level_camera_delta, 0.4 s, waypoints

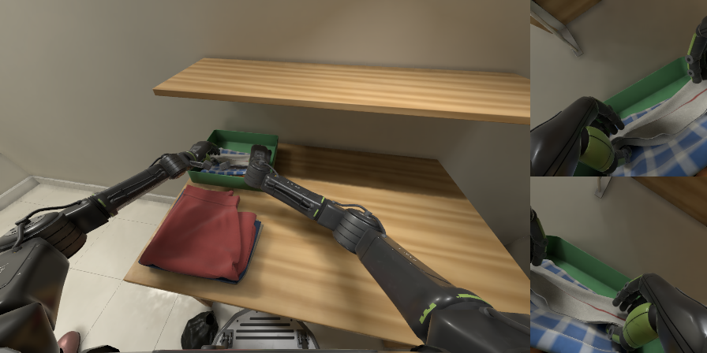R -40 479 553, -9 85 51, 14 -50 85, 27, tips 15 26 124, 21 68 125, 4 68 125, -12 68 122, -27 71 109. L -209 486 579, 24 85 46, -14 50 -86, 28, tips 15 -25 124, 21 -68 125, 4 -68 125, -13 -68 122, -27 -70 109. Base. Head 0 46. Camera 534, 0 72 69, 100 0 0

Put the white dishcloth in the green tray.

R500499499500500500501t500500500i500501500m500500500r500500500l499500500 L500501498500500500501t500500500i500500500m500500500r500500500l500500500 B500500500
